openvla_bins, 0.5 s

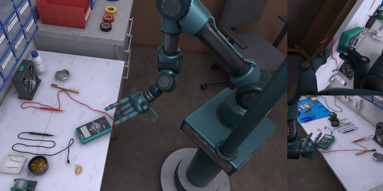R -102 93 1044, -78 58 21, -31 -7 -95, 19, tips 0 -20 144, 35 102 129, 12 18 146, -12 17 147, -35 103 129. Camera 1654, 9 -63 -77

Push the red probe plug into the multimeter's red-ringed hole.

129 134 131 128 102 117 39 128 128 128 128 128 128 128 128 128 128 128 128 128 128 128
